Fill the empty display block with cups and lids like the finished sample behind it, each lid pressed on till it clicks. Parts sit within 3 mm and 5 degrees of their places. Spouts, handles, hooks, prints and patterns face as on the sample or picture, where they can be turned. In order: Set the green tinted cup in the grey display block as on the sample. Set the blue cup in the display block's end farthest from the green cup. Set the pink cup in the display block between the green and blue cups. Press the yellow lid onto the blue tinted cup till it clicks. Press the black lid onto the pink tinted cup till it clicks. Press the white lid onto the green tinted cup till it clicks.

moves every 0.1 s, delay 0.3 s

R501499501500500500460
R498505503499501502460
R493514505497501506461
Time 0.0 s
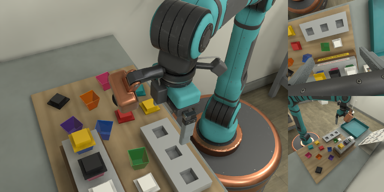C545 R516619353500600500542500409110

R488526508495503512500
R483534510492504517500
R481539511491504520500
R480540512490504522500
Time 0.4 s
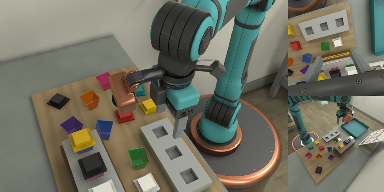C545 R515621354497600499541500409068

R480540512491505523500
R480539511491505523500
R481538511491505523500
R481537511491505523500
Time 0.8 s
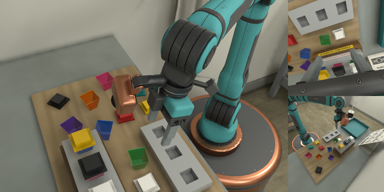C545 R509633357478597491537500407068

R481537511491505523500
R481537512492505524500
R481539512493505524500
R482540512493505524500
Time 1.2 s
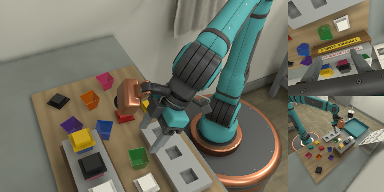C545 R503645360455588485532500405068

R485540510494504521500
R489538508495503518500
R493529505496501513500
hold
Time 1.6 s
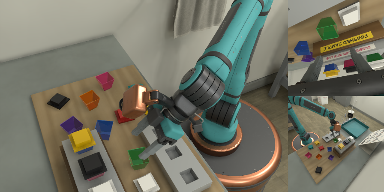C545 R497657363434573482526500404068

hold
hold
hold
R501499501
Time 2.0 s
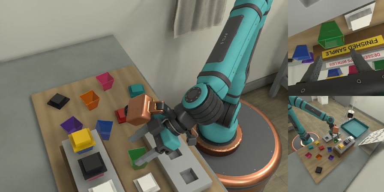C545 R494666365424562481525500403068

hold
hold
hold
R501498502500501500500
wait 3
R500500501
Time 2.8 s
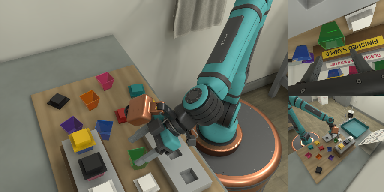C545 R494666365424562481525500403068

R500509501
R500520501500499500500
R500526500
R501525500
R501517501
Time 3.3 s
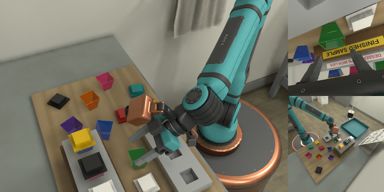C545 R494667365424562481524500403068

R501509501
hold
hold
hold
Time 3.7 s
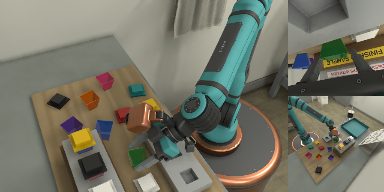C545 R494674365424562480525500403068

hold
R501499501500500500483
hold
hold
hold
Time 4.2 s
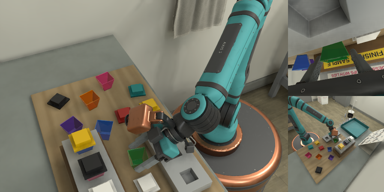C545 R494675365424562480525500403068

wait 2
R502487500
R506474498
R519460494500497500500
R534454488500494500500
R550461482500491500500
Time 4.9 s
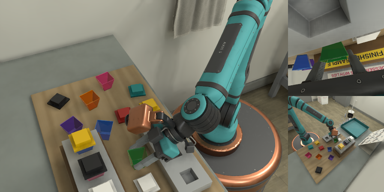C545 R494675365424562481525500403052

R562474477499489500500
R569489474499488500500
R571499473500488500500
R563508477500490500500
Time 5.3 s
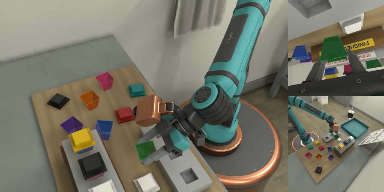C545 R502663362425562477529500404052

R550514482500492500500
R532513489
hold
hold
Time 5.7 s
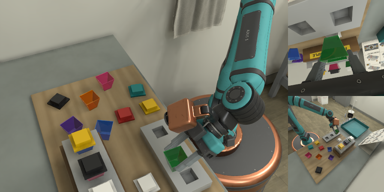C545 R522660354428562469540500408052

hold
hold
hold
R501508501
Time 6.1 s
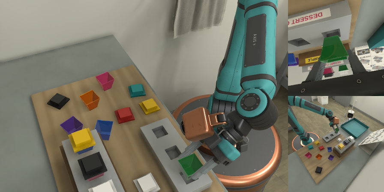C545 R530664351429562466544500410052

R501515500
R501520500499499500500
R500518500
R500511501
R500505501500500500500
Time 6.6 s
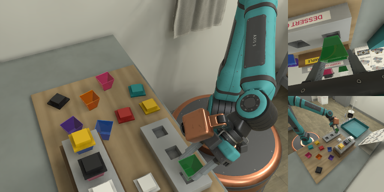C545 R530666351429562465544500410052

hold
R501500501
hold
hold
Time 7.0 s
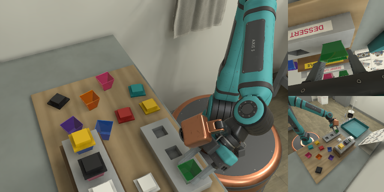C545 R530670351430562464545499411052

R501499501500500500516
hold
hold
hold
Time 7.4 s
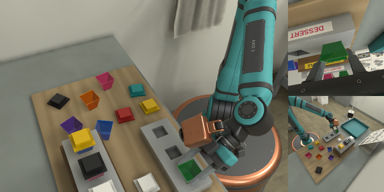C545 R530671351430562465545500410052

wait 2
R498487503
R493476506500499500500
R480466513500493500500
R467464520500487500500
R458470526500482500500
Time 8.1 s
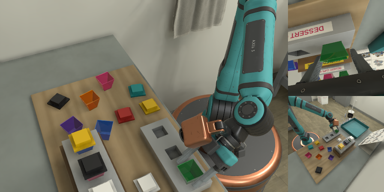C545 R530670351430562465545500410068

R454479529499479500500
R457487527499480500500
R461492524499481501500
R465494522499483501500
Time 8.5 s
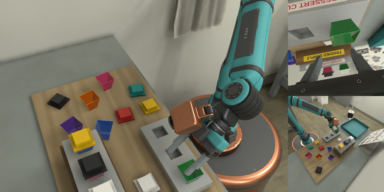C545 R522661355434563458553500415068

R468496520499484502500
R469497519499485501500
R470497519500485501500
R471497519500485501500
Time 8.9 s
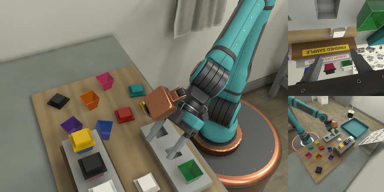C545 R510658363445563446570499428068

R469497520500484501500
R467498521499482501500
R462498524499480501500
R457498527499478501500
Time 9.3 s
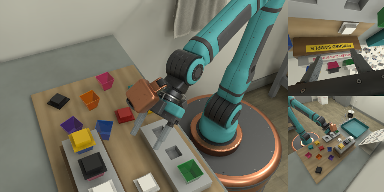C545 R500658369454563437580499440068

R452499531499476501500
R448504534499475501500
R448510534499475501500
R457519529499479501500
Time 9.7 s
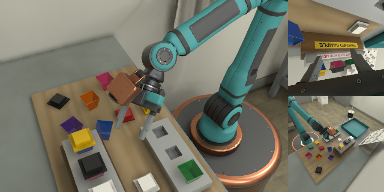C545 R490658375467563430590499457068

R470524521499484501500
R484520513500490501500
hold
hold
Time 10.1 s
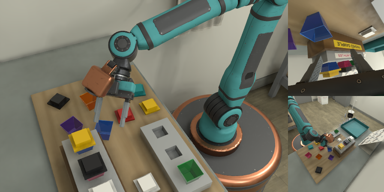C545 R474661385485562423598500481068

hold
hold
hold
hold
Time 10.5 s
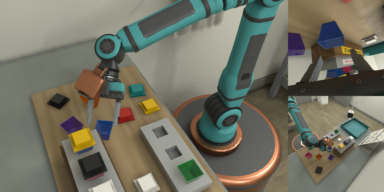C545 R470666388491562422599500489068

hold
R501499499
hold
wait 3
R501510501
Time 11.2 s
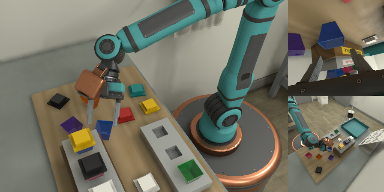C545 R470666388491562422599500489068

R501520501500499500500
R501526501
R500524500
R501517500
hold
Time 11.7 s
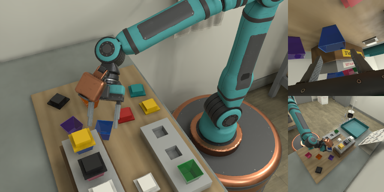C545 R470669388492562422599500490068

hold
hold
hold
R500499501500500500483
